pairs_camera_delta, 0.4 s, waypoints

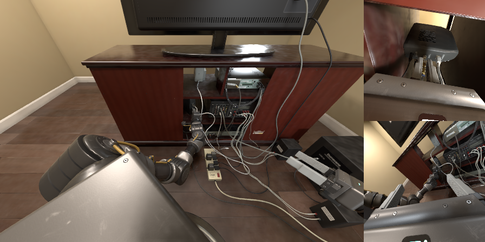R 345 112 362, -51 -51 69, 79 4 62, 110. L 92 -75 933, -2 -63 78, 10 -77 -62, 11. Head 45 41. Camera 812, 0 -75 -66

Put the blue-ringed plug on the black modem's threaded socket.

R: position x=+0 y=+0 z=+0 | L: position x=-1 y=-2 z=+1 rotation rx=+0.7 ry=+0.9 rz=-0.8 grip=-11 | head pan=+0.1 tilt=+0.0
